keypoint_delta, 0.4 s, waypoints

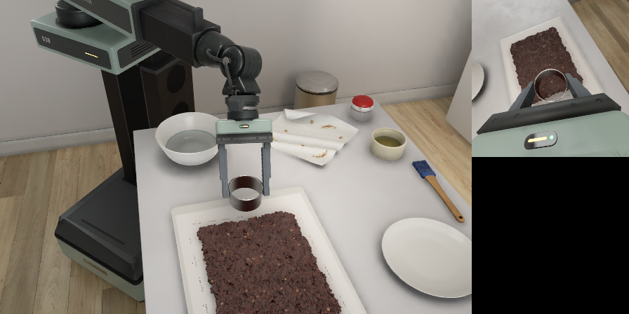R 18 609 624, 4 80 -60, -100 -1 -7, 71. Camera 1633, 0 64 77, 100 0 0

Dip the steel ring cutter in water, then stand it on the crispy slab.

R506499371543499549572501482
